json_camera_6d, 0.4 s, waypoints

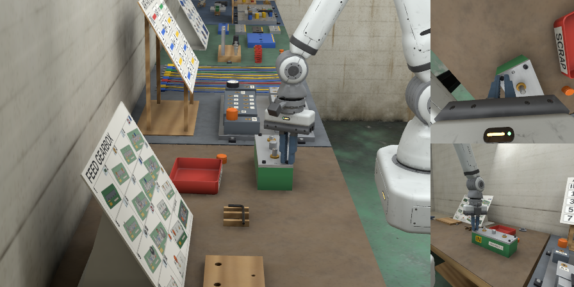R 174 35 1724, -1 94 33, -91 -14 39, 9. Base. Camera 672, 1 -95 -33
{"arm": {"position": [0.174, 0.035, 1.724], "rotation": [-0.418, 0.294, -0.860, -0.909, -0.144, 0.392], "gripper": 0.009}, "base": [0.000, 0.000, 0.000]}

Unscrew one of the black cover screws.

{"arm": {"position": [0.172, 0.036, 1.722], "rotation": [0.512, 0.282, -0.811, -0.859, 0.157, -0.488], "gripper": 0.000}, "base": [0.000, 0.000, 0.000]}
